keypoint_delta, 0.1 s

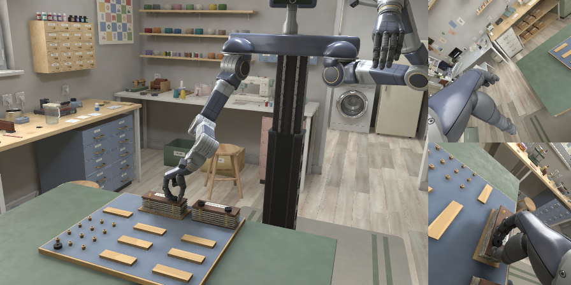R -126 568 1200, -1 100 0, -89 0 46, 20, tips 15 27 124, 24 62 126, 6 63 125, -10 42 56, -22 42 51. L 462 70 1059, 0 100 0, 36 0 93, 96, tips 15 12 123, 21 -106 124, 4 -106 125, -13 -107 122, -28 -104 102. Base. Camera 1482, 1 29 96, 100 -3 0

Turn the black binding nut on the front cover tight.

R500500499508501498496501505t500497500i500506500m500505500r500500501l500500501 L500500500 B500500500
